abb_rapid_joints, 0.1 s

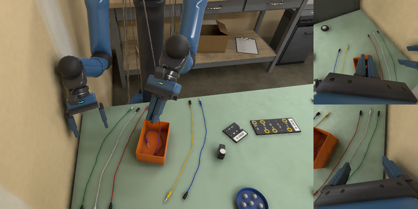R joints 3 18 110 14 -99 160, 609 -195 84, 49 20 -85, 38 -92 0, 94. L joints -15 28 111 9 -94 166, 646 28 191, 63 -33 -70, -53 -85 -7, 9. Torso joints 596. Camera 1038 45 682, -67 -1 -74, 0 100 -1
T_ROB_R: MoveAbsJ [3.4,18.1,110.0,13.6,-98.6,159.6], vmax, fine, tool0;
T_ROB_R: g_MoveTo 94.0;
T_ROB_L: MoveAbsJ [-15.0,27.7,110.7,9.1,-93.6,165.5], vmax, fine, tool0;
T_ROB_L: g_MoveTo 8.8;
Set_torso [595.7];

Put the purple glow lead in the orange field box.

T_ROB_L: MoveAbsJ [-14.1,24.1,111.7,9.0,-93.5,164.9], vmax, fine, tool0;
T_ROB_L: g_MoveTo 0.1;
